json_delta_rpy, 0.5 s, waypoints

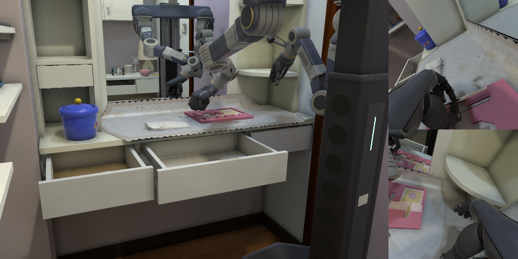R 411 -180 943, 13 18 -98, 85 -53 1, 96, tips 15 -12 123, 21 106 124, 4 106 125, -13 107 122, -28 104 102. L 607 106 799, 19 12 -97, -10 -99 -14, 0, tips 18 -36 107, 20 -52 108, 7 -44 67, -10 -41 60, -22 -40 55. Base. Camera -703 921 1143, 82 -50 -27, -52 -85 0

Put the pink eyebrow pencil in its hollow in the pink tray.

{"right": {"position": {"x": 0.1, "y": -0.1, "z": 0.0}}, "left": {"position": {"x": -5.9, "y": -7.9, "z": -0.5}, "rotation": {"roll": -0.4, "pitch": -0.9, "yaw": -1.3}, "thumb": {"thumb_x": 0.4, "thumb_y": -2.7, "thumb_z": -1.2}, "index": {"index_x": 0.0, "index_y": 2.6, "index_z": -2.3}, "middle": {"middle_x": 0.0, "middle_y": 0.0, "middle_z": 0.1}, "ring": {"ring_x": -0.3, "ring_y": 0.4, "ring_z": -0.2}, "little": {"little_x": 0.0, "little_y": 0.0, "little_z": -0.5}}, "base": {"forward": 0.1, "left": 0.2, "turn_left": 0.0}}
